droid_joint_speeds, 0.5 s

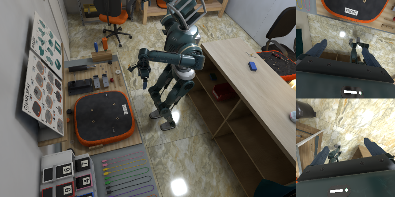R joints 71 116 -66 62 95 -100 3, 107 -760 293, 1 0 -100, -82 -58 -1, 110. L joints -29 130 36 89 124 -91 21, 449 366 386, 0 0 -100, 0 -100 0, 110. Torso joints 448. Base. Camera 704 1177 1277, -22 -58 -78, -96 27 7

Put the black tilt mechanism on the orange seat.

[0.00, 0.00, 0.00, 0.00, 0.00, 0.00, 0.00, 0.00, 0.00, 0.00, 0.00, 0.00, 0.00, 0.00, 0.00, 0.00, 0.000, 0.172, 0.150, 0.552]
